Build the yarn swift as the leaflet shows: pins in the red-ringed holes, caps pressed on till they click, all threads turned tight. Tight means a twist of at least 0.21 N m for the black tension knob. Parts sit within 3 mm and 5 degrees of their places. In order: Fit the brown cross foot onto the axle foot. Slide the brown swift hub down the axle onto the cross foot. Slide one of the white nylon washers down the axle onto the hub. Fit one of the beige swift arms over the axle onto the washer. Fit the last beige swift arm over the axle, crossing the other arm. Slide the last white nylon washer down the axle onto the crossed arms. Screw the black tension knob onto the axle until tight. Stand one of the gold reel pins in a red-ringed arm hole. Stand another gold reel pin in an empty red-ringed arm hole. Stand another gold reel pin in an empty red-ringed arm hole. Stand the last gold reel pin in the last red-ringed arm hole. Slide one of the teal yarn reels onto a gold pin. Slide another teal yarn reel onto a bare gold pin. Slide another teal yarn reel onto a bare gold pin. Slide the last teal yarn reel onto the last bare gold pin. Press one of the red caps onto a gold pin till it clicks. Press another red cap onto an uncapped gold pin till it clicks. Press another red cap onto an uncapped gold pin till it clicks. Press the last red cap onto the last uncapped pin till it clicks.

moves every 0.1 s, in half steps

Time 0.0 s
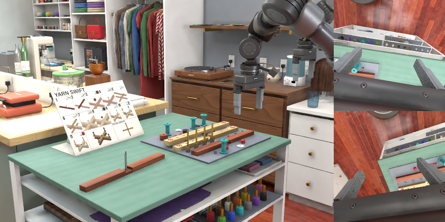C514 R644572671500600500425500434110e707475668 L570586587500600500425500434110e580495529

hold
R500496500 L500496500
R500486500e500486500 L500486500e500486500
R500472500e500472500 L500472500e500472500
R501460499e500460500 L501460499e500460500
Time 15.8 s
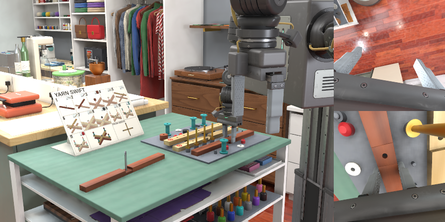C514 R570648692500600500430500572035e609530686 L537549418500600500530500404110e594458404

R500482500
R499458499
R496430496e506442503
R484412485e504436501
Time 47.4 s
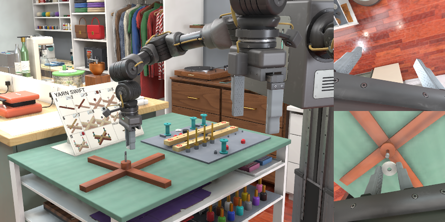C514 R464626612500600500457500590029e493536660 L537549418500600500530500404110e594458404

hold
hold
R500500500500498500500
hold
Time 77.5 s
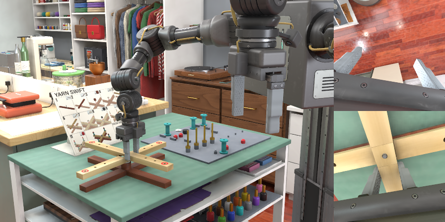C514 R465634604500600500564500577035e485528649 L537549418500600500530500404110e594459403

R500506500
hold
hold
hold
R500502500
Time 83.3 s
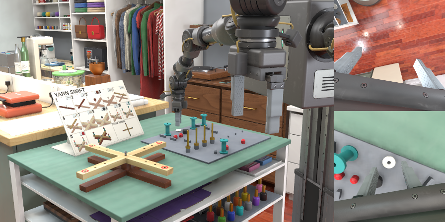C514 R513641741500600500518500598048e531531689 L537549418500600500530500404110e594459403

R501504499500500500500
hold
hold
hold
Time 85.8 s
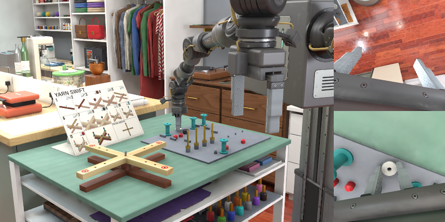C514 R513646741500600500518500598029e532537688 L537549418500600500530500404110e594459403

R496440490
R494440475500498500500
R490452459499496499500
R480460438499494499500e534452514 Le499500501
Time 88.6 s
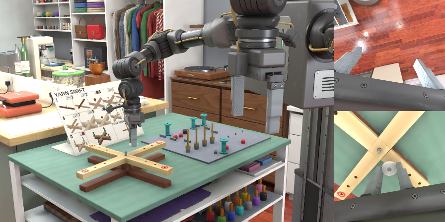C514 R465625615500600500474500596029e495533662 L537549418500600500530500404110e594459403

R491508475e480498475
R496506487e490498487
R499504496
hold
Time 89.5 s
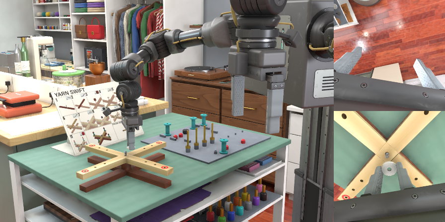C514 R464626611500600500473500596029e492533659 L537549418500600500530500404110e594458403

R482502496
R473504493
R473508493
R483512494
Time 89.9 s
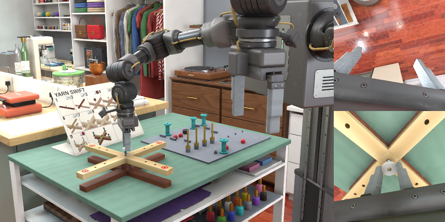C514 R459627610500600500473500596029e490534656 L537549418500600500530500404110e594458403

R494514497
R500512500
R499508501
R500506500
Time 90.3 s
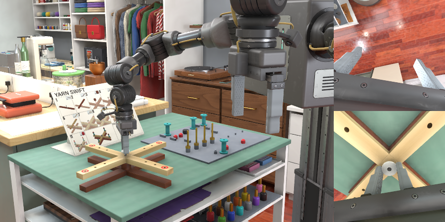C514 R459630610500600500473500596029e489535655 L537549418500600500530500404110e594458403

R500502500
hold
hold
hold
R501506501
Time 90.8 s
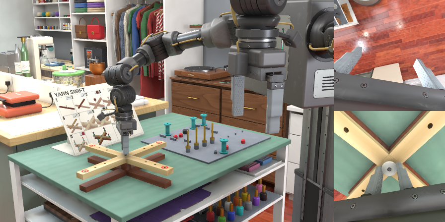C514 R459630610500600500473500596029e489535655 L537549418500600500530500404110e594458403

R501512501
R500514500
R500512500
R500510500
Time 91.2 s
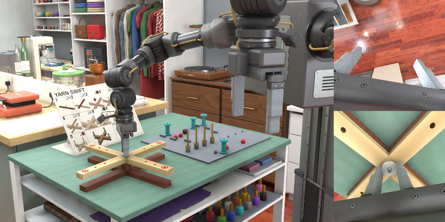C514 R459632610500600500473500596029e489536654 L537549418500600500530500404110e594458403

R500508500
hold
hold
hold
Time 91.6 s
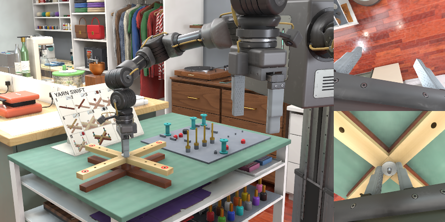C514 R459633610500600500473500596029e489537654 L537549418500600500530500404110e594458403

R500502500499500499518
hold
R500502500500500500500
hold
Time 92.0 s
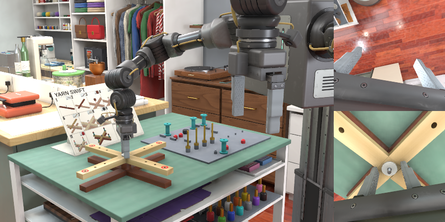C514 R459633610500600500473500596047e490537654 L537549418500600500530500404110e594458403

R500498500
R500488500
R500470500
R501440499
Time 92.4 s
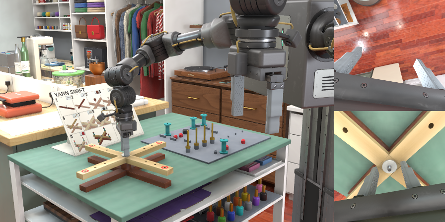C514 R459629610500600500473500596047e490536655 L537549418500600500530500404110e594458403

R503414497e499444516
R504400496e496422513
R508398491e492416503
R514412486e494424500
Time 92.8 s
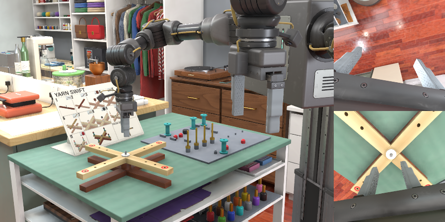C514 R460610608499600500473500596047e489522657 L537549418500600500530500404110e594458403

R520438483e494440497
R520462480e494464492
R517480483e494476492
R511492489e494484489
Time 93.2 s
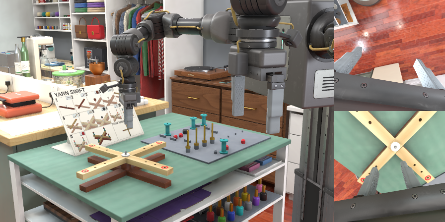C514 R463603605500600500473500596047e488513656 L537549418500600500530500404110e594458403

Re497486497
R503500497
hold
hold
hold
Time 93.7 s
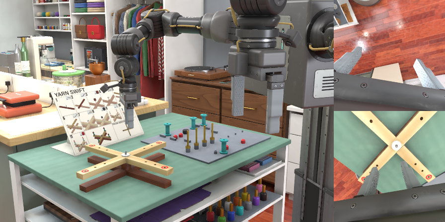C514 R464602604500600500473500596047e488512655 L537549418500600500530500404110e594458403

B501500497
B501500489
B501500477
R499502504 L497500503 B502500465
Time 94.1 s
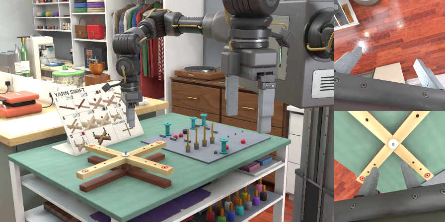C514 R466602608500600500476500597047e491512659 L532549420500600500526500404110e589458404

B503500454
B504500445
R500500503 L497498503 B504500436
B504500431
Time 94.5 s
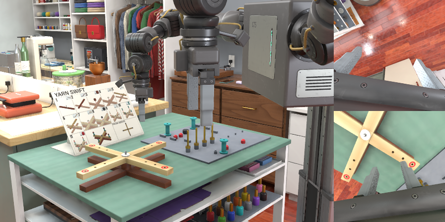C514 R474603627500600500490500599047e510512675 L514549431500600500513500401110e564458407

B504500427
B504500425
L501500501 B505500422
R501500501 B505500426
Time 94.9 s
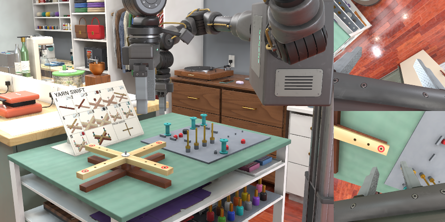C514 R497602656500600500515500599047e540512693 L486549457500600500487500401110e532458420

B504500429
B504500435
B504500441
B503500451
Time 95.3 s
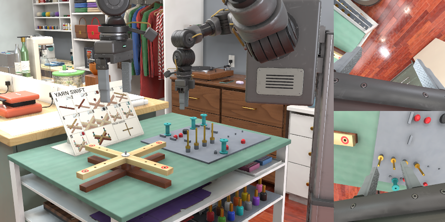C514 R520603675500600500535500594047e569512702 L468549482500600500468500405110e506458436

L501500496 B502500460
R499500499 B501500472
L501500496 B501500484
R496498496 L503500494
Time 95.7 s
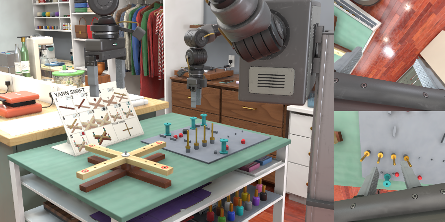C514 R531603682500600500543500590047e583512704 L463549494500600500459500409110e496458445

hold
hold
hold
hold
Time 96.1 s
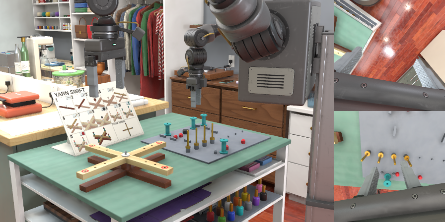C514 R531602681500600500543500590047e583512704 L463549493500600500459500409110e496458444

hold
R500508500e500508500 L500508500e500508500
R500522500e500522500 L500522500e500522500
R500540500e500538500 L500540497e500538500
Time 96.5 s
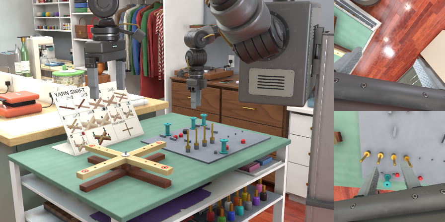C514 R531605682500600500543500590047e582514704 L463551493500600500459500409110e496460444

R500550500e500548500 L500552500e497548500
R500556500e499554499 L500556500e494552500
R500550500e500548500 L499548501e497546500
R500542500e500542500 L500540500e500542500
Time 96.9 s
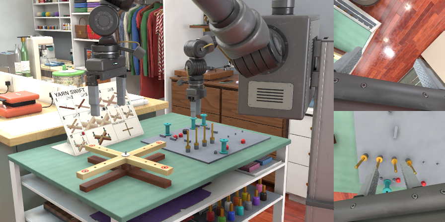C514 R531615682500600500543500590047e582524704 L463562493500600500459500409110e495470444

R501528499e503534500 L501528499e506536500
R501512499 Le506520500
L500502500
hold
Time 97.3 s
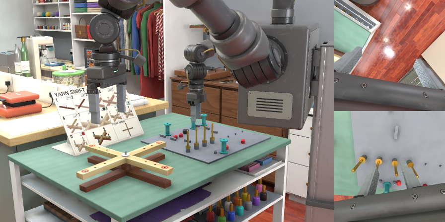C514 R531619681500600500543500590047e582528704 L463565493500600500459500409110e496475444

hold
hold
hold
L500500497
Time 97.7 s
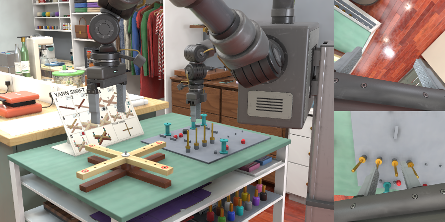C514 R531619681500600500543500590047e582528704 L463565493500600500459500409110e496475444

L500500492501498501500
L499498484
L496498476503496503500
L494498466507494504500e524512465
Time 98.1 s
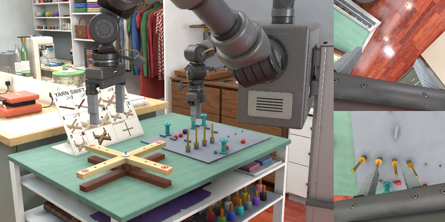C514 R531619681500600500543500590047e582528704 L462565490499600502461501408110e498476441

L494500458509492506500e532518453
L496502453509494506500e534526446
L498508451511494506500e537536440
L500516449513492504500e539544435
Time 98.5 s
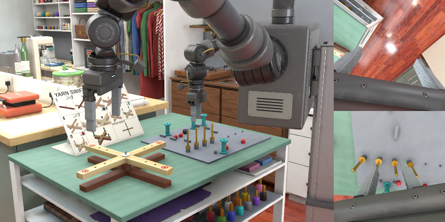C514 R531619681500600500543500590047e582528704 L461566480495599509465507407110e504481430

L501524450514494506500e539556435
L504532456516496504500e537568435
L507540467517498503500e531580438
L507546479518502501500e524586445
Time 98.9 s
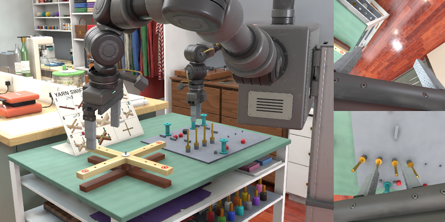C514 R531619681500600500543500590047e582528704 L462573472492597521467517407110e512495417

L507554496520506503500
L506560514520510503500e504602465
L506562531520516503500e493608476
L504560549520520503500e482610487
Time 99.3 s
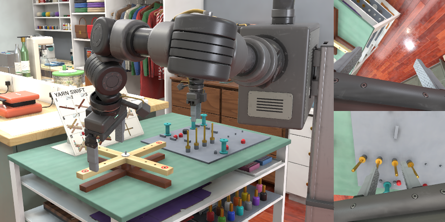C514 R531619681500600500543500590047e582528704 L463585476493593536459530414110e513515409

L503556565520524503500e467604504
L503550579517530503500e455600517
L500542588514534506500e446588528
L500536596511536508500e437580541
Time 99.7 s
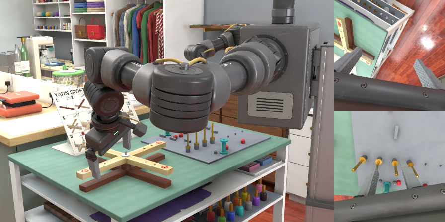C514 R531619681500600500543500590047e582528704 L464594492499588547441538429110e505535412

L499526598510536510500e435560548
L502516598509538511500e437548553
L503510593504538513500e434532558
L503504588503538514500e435520560
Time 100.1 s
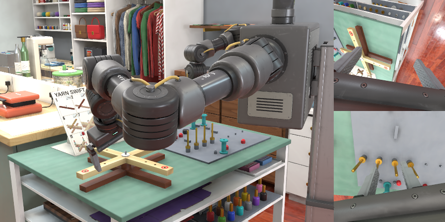C514 R531619681500600500543500590047e582528704 L464598512505586551421535449110e491546423

L503498579500534514500e441512560
L504496569500532514500e448502555
L504496561497530514500e455498551
L504494549499526513500e461496548
